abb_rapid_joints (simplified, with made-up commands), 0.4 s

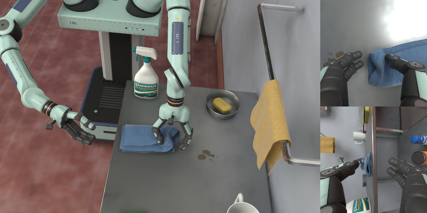R joints 38 97 64 70 -20 32 73, 785 29 899, 37 90 -21, -8 -20 -98, 79, tips 0 -52 177, 15 50 178, -15 50 178. L joints 3 55 -14 68 -20 41 68, 807 362 927, 32 2 -95, -8 -100 -5, 60, tips 0 42 176, 15 -41 178, -15 -41 178. Torso joints 585. Camera 1562 323 2033, -64 -2 -77, -8 100 5
T_ROB_R: MoveAbsJ [38.0,96.5,63.7,70.0,-20.4,32.1,72.6], v10, fine, tool0;
T_ROB_R: g_MoveTo 79.2;
T_ROB_R: Set_thumb [0.0,-51.6,176.6];
T_ROB_R: Set_index [15.2,50.0,178.0];
T_ROB_R: Set_middle [-15.2,50.2,178.0];
T_ROB_L: MoveAbsJ [3.1,55.4,-14.4,68.0,-19.5,40.8,68.1], v10, fine, tool0;
T_ROB_L: g_MoveTo 60.0;
T_ROB_L: Set_thumb [0.0,41.9,176.2];
T_ROB_L: Set_index [15.2,-40.8,178.2];
T_ROB_L: Set_middle [-15.2,-40.5,178.0];
Set_torso [585.3];

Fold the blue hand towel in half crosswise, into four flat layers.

T_ROB_R: MoveAbsJ [38.8,96.1,63.4,70.8,-20.0,32.3,72.1], v30, fine, tool0;
T_ROB_R: g_MoveTo 96.9;
T_ROB_R: Set_thumb [0.0,-60.6,176.6];
T_ROB_R: Set_index [15.2,58.4,177.9];
T_ROB_R: Set_middle [-15.2,58.7,177.9];
T_ROB_L: MoveAbsJ [2.5,53.9,-14.6,67.9,-20.0,42.8,67.5], v40, fine, tool0;
T_ROB_L: g_MoveTo 60.8;
T_ROB_L: Set_thumb [0.0,42.3,176.2];
T_ROB_L: Set_index [15.2,-40.6,178.3];
T_ROB_L: Set_middle [-15.2,-41.3,178.0];
Set_torso [583.4];
